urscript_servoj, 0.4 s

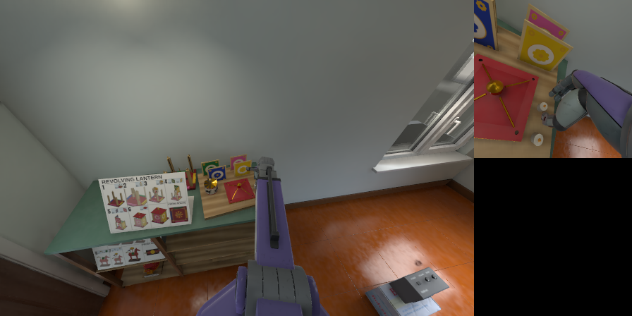R joints 40 84 41 7 -56 -5, 530 -352 100, -9 15 -98, 81 -57 -16, 36, tips 15 21 122, 21 72 123, 4 72 123, -12 71 120, -28 74 108. Torso joints 670. Base. Camera 27 123 860, 64 -42 -65, -55 -84 0
servoj([0.6929, 1.4630, 0.041, 0.1138, -0.9817, -0.0886])
rq_move(156)
set_thumb([0.015, 0.021, 0.122])
set_index([0.021, 0.072, 0.123])
set_middle([0.004, 0.072, 0.123])
set_ring([-0.012, 0.071, 0.120])
set_little([-0.028, 0.074, 0.108])
set_torso([0.670])
set_base([0.000, 0.000, 0.0000])

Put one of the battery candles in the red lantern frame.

servoj([0.6927, 1.4554, 0.041, 0.1104, -0.9737, -0.0821])
rq_move(202)
set_thumb([0.016, 0.030, 0.120])
set_index([0.021, 0.067, 0.122])
set_middle([0.004, 0.069, 0.122])
set_ring([-0.012, 0.072, 0.120])
set_little([-0.028, 0.073, 0.108])
